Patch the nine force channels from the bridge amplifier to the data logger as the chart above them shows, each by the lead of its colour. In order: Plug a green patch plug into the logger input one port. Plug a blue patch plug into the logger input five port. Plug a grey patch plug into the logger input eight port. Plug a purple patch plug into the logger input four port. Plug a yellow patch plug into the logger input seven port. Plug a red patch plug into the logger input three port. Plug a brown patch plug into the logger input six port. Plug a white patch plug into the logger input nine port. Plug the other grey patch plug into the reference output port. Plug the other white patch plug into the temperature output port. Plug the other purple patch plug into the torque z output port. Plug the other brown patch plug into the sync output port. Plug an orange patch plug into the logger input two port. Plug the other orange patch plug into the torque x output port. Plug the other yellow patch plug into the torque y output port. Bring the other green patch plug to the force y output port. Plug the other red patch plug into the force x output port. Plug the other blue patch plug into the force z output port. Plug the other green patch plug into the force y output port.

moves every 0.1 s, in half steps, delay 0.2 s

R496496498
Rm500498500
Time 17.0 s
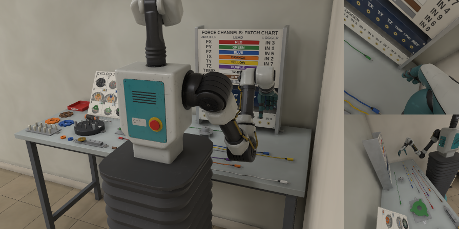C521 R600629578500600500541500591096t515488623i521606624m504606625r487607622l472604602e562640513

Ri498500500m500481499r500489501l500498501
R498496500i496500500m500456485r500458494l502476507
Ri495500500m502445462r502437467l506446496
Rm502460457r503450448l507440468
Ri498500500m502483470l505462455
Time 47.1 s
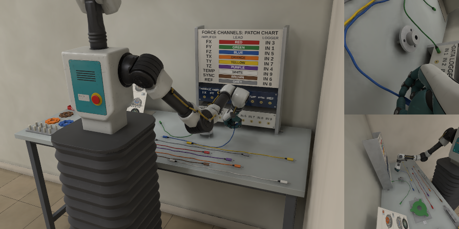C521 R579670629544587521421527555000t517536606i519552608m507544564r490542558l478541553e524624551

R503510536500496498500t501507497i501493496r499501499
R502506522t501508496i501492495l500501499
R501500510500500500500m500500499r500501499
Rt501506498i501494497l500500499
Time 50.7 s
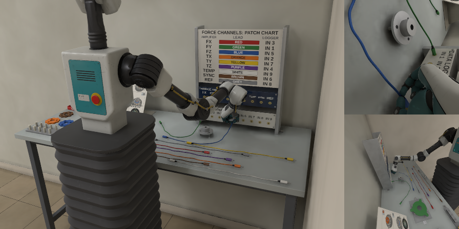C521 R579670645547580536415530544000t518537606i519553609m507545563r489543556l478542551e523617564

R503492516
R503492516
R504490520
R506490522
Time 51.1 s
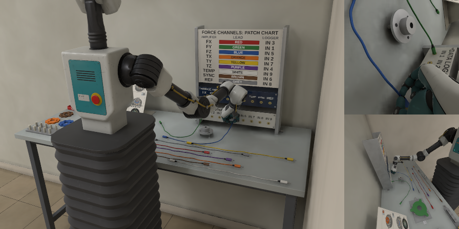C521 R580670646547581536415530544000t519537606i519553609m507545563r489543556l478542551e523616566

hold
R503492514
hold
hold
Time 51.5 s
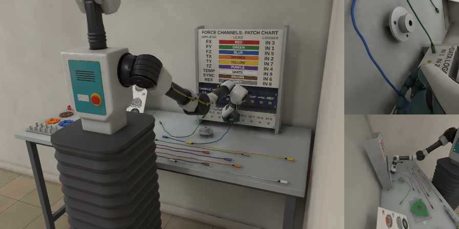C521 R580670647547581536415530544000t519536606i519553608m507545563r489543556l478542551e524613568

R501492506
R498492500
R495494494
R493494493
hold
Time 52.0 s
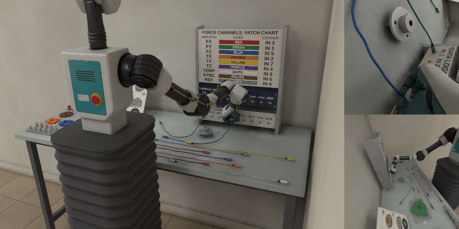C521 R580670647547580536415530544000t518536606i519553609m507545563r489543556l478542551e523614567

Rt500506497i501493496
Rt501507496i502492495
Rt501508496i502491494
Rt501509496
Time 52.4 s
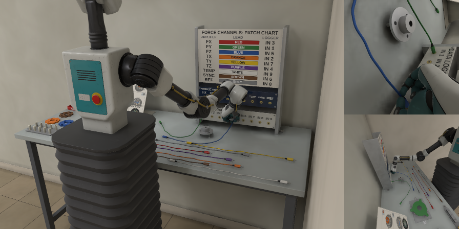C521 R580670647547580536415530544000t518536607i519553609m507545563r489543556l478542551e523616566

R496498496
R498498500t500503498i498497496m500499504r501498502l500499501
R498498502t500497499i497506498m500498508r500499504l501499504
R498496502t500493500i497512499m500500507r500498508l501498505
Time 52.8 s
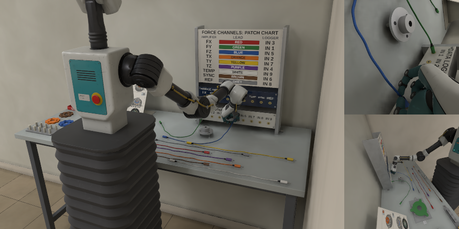C521 R580669647547580536415530544000t518536607i522552609m507545563r489543556l478542551e523616566

Rt500493500i498512500m500500506r500499505
Ri498507501m500500505r500500502
Rr500500502l500499503
hold
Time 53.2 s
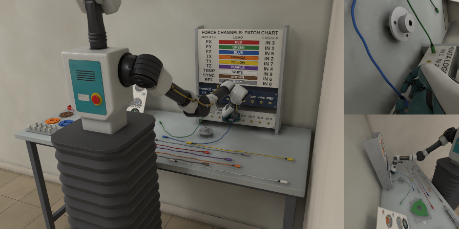C521 R580669647547580536415530544008t518531606i519563607m507544571r490541563l479540556e523614567

R496492498r500500502l500500504
R493486495r500500502l500500504
R493478491l500500504
R491474487500500500500l500500502
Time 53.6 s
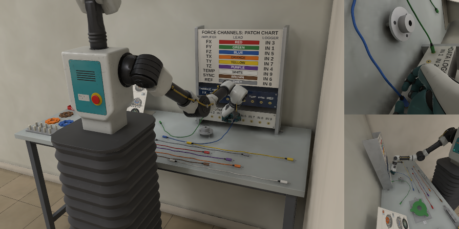C521 R580669647547580537415530544010t518529606i518565608m507543575r490541565l479539559e523615566

R486468477l500500499
R479464468500504502500
R470464457499514508500l500500498
R459468451499524516500
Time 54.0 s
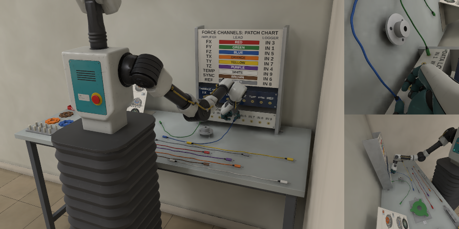C521 R578663643547580536416529545010t518529606i518565608m507543575r490540566l479539561e523620560

R458474456500530520500
R462478461500532522500
R467482467500534522500
R469486469498534522500
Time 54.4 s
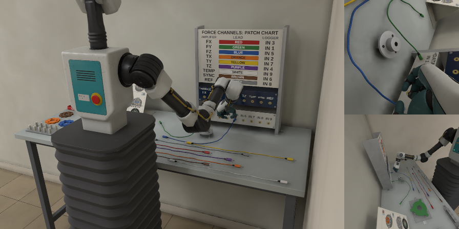C521 R571658634543586528422520560010t518529606i518565608m507543575r490540566l478539560e522627549

R467490471498534522500
R470490475500532522500
R469492473500534522500
R472492474500534522500
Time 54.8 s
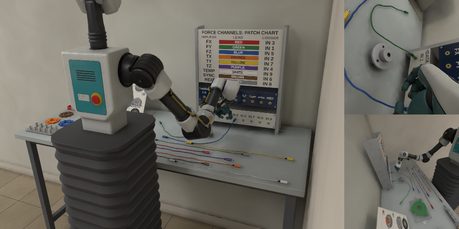C521 R565657629536591519434510574010t518529606i518565608m507543575r490540566l478539560e521629543

R472494474500534522500
R472494476500532522500
R472494474498534522500
R472494476498534522500
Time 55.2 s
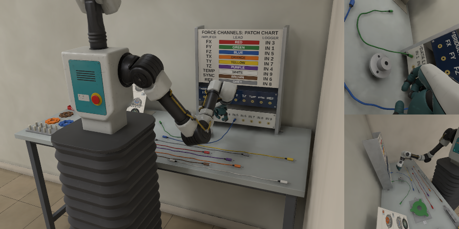C521 R559656623524596512454501589010t518529606i518565608m507543575r490540566l478539560e520633534

R472496476500534522500
R472498476500532520500
R472498474500534520500
R470496475498534522500
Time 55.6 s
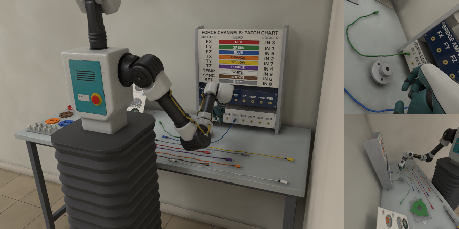C521 R554656619513599508473496596010t518529606i518565608m507543575r490540566l478539560e520634529

R470496477500534522500
R470498477500534522500
R470498475500534522500
R467498473498532522500
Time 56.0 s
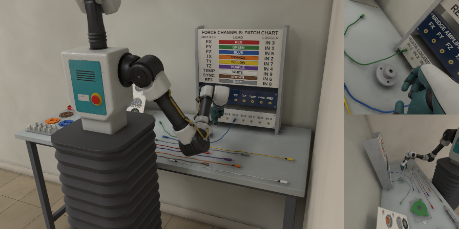C521 R548656614500600506497494600010t518529606i518565608m507543575r490540566l478539560e518635521

R465498473498532522500
R463498471498534522500
R461498467500532520500
R459498466500528518500
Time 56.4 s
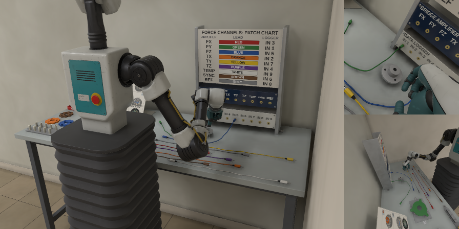C521 R541656608484598507523497597010t518529606i518565608m507543575r490540566l478539560e515636511

R459498466499520512500
R463498469499510508500
R474498480
hold
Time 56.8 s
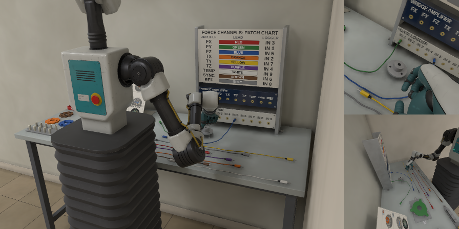C521 R534656602477597510537499593010t518529606i518565608m507543575r490540566l478539560e512636504

R496498500500500500500
hold
hold
hold
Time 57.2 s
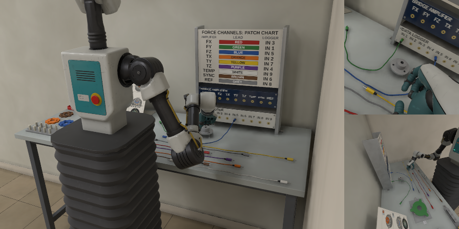C521 R532656600476597510537500593010t518529606i518565608m507543575r490540566l478539560e511636501

hold
R498498504
hold
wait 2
B500502500
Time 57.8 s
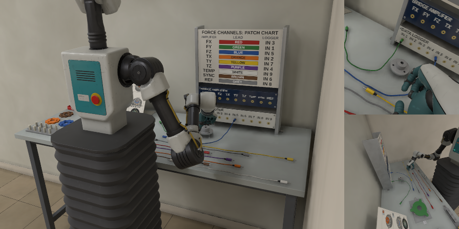C521 R532656600476597510537500593010t518529606i518565608m507543575r490540566l478539560e511636501

B500509500
B500520500
B500533500
B500544500
B500552500
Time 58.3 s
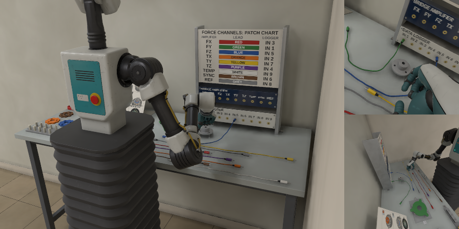C521 R529656601475596510537500593010t518529606i518565608m507543575r490540566l478539560e507637503

B500558500
B500561500
B500561500
B500559500
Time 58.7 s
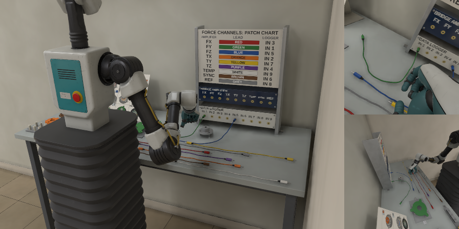C521 R505656612476597510537500593010t518529606i518565608m507543575r490540566l478539560e481637515

B500554500
B500549500
B500540500
B500529500
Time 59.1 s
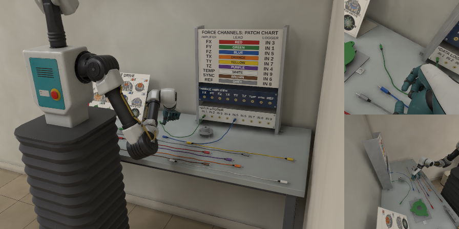C521 R486656621476597510537500593010t518529606i518565608m507543575r490540566l478539560e466636521

B500516500
hold
R506500497
hold
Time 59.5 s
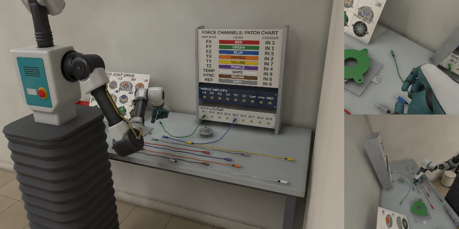C521 R473656627476597510537500593010t518529606i518565608m507543575r490540566l478539560e454636527

hold
hold
hold
hold
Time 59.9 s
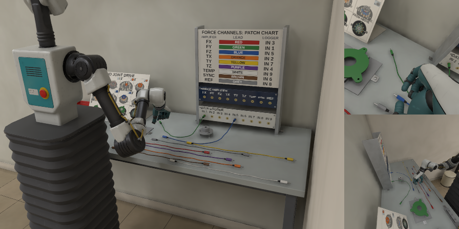C521 R475656626476596510537500593010t518529606i518565608m507543575r490540566l478539560e454636527

hold
hold
R498512500
R498528502
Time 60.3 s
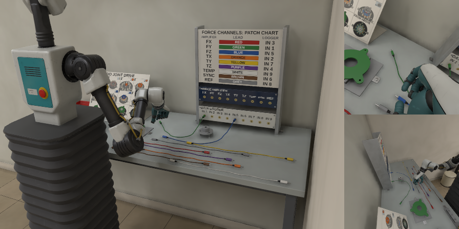C521 R474656626476597510537500593010t518529606i518565608m507543575r490540566l478539560e454636527

R498546502
R498558500
R500566500
R500566500500502500500
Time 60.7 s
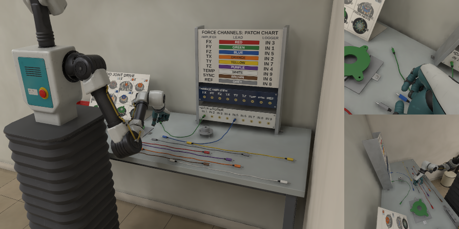C521 R475663626476596510537500593010t518529606i518565608m507543575r490540566l478539560e449638527

R500556500
R498540500
R498520500
hold
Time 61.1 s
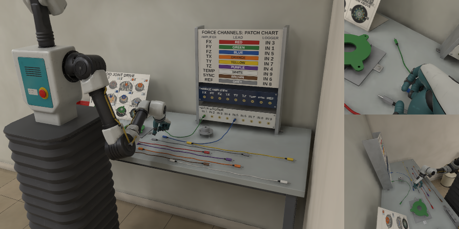C521 R475674626476596510538500593010t518529606i518565608m507543575r490540566l478539560e444640527

hold
hold
R496508502498504500500
R494520503498508498500
R494528503
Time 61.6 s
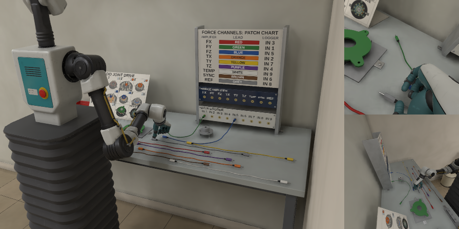C521 R475677626476596510538500593010t518529606i518565608m507543575r490540566l478539560e443640527

R496532500500504500500
R498526500500502500500
R500518500
R500508502
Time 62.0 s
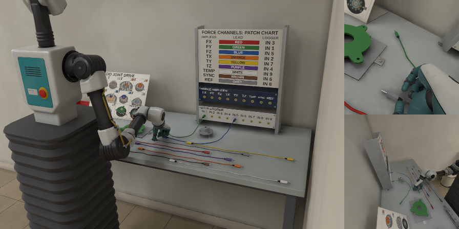C521 R474682626476597510541500591010t518529606i518565608m507543575r490540566l478539560e438642529

hold
hold
Rt499505500i500495500
Rt500505500
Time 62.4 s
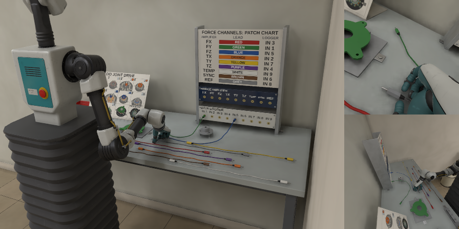C521 R474685626477597510542500591010t518529606i518564608m507543575r490540566l478539560e437642529

hold
R498500500i501495500
Rt500501500
Rt500502500i501495500
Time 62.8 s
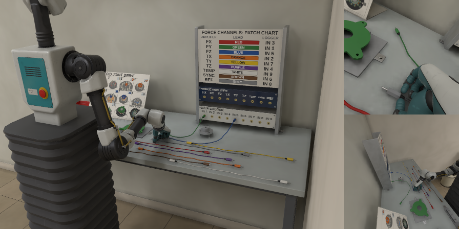C521 R474685626477597510542500591003t518534606i518559608m507543575r490540566l478539560e437642529

Rt499503500i500496500
Ri500496500
Rt500500499i500499499m500500499r500500499
Rt501502498i501497498m500500497r500500497l501501498
